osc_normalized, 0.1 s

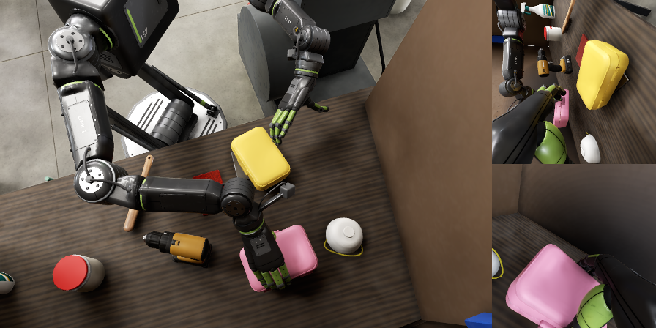R 647 -438 105, 19 6 -98, 68 -73 9, 96, tips 14 -15 121, 21 112 120, 4 111 124, -13 110 121, -28 104 103. L 591 -103 142, 61 -38 -70, 56 82 5, 96, tips 15 36 106, 21 -129 107, 4 -130 108, -12 -131 104, -31 -124 85. Camera 618 -549 937, -15 34 -93, 92 39 0

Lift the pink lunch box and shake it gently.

[0.003, 0.002, 0.002, -0.046, 0.041, 0.000, -1.00, 0.000, 0.000, 0.000, 0.000, 0.000, 0.000, 0.000, 0.000, 0.000, 0.000, 0.000, 0.000, 0.000, 0.000, 0.000, -0.114, -0.077, -0.011, 0.022, 0.030, -0.007, -1.00, 0.000, 0.000, 0.000, 0.000, 0.000, 0.000, 0.000, 0.000, 0.000, 0.000, 0.000, 0.000, 0.000, 0.000, 0.000]
